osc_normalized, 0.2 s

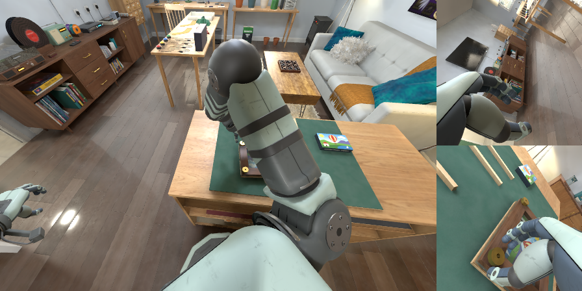R 413 -377 73, 0 -1 -100, -60 -80 0, 39, tips 12 14 104, 20 65 105, 5 66 105, -8 34 55. L 524 330 155, 41 10 -91, -89 27 -37, 39, tips 12 -13 105, 20 -65 105, 5 -65 105, -8 -34 55. Base. Head -34 52. Camera 116 -39 601, 51 -34 -79, -56 -83 0

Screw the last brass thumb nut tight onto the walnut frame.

[0.001, -0.005, 0.003, 0.003, 0.006, 0.641, 0.01, 0.000, 0.000, 0.000, 0.000, 0.000, 0.000, 0.000, 0.000, 0.000, 0.000, 0.000, 0.000, 0.000, -0.002, 0.001, 0.000, 0.000, 0.000, 0.01, 0.000, 0.000, 0.000, 0.000, 0.000, 0.000, 0.000, 0.000, 0.000, 0.000, 0.000, 0.000, 0.000, 0.000, 0.000, 0.000, 0.000]
